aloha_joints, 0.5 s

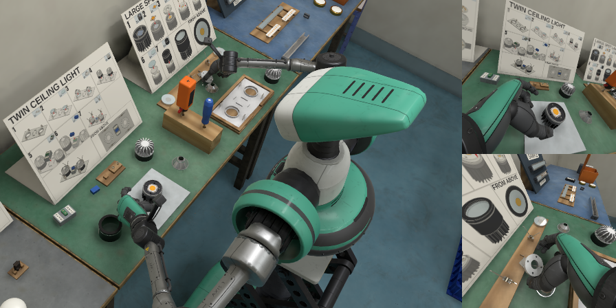R joints 58 63 -69 87 33 -70 133, 573 -458 31, 43 11 -89, 5 -99 -10, 63, tips 15 8 124, 24 86 125, 7 85 125, -10 40 66, -22 39 59. L joints 7 79 -38 126 11 -8 116, 419 156 83, 12 -81 -58, -99 -14 -1, 55, tips 15 1 124, 15 -94 125, 6 -44 74, -10 -40 66, -22 -39 59. Torso joints 269. Base. Camera -48 891 1384, 20 -61 -77, -84 -51 18
[0.129, 1.383, -0.667, 2.195, 0.200, -0.145, 2.023, 0.57, 0.015, 0.001, 0.124, 0.015, -0.094, 0.125, 0.006, -0.044, 0.074, -0.010, -0.040, 0.066, -0.022, -0.039, 0.059, 1.007, 1.103, -1.212, 1.513, 0.580, -1.222, 2.313, 0.66, 0.015, 0.008, 0.124, 0.024, 0.086, 0.125, 0.007, 0.085, 0.125, -0.010, 0.040, 0.066, -0.022, 0.039, 0.059, 0.269, 0.000, 0.000, 0.000]

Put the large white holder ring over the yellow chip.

[0.131, 1.383, -0.669, 2.194, 0.201, -0.145, 2.022, 0.57, 0.015, 0.001, 0.124, 0.015, -0.093, 0.125, 0.006, -0.044, 0.074, -0.010, -0.040, 0.066, -0.021, -0.040, 0.059, 0.999, 1.073, -1.215, 1.471, 0.565, -1.204, 2.315, 0.65, 0.015, 0.008, 0.124, 0.024, 0.086, 0.125, 0.007, 0.085, 0.125, -0.010, 0.040, 0.066, -0.021, 0.039, 0.059, 0.269, 0.000, 0.000, 0.000]
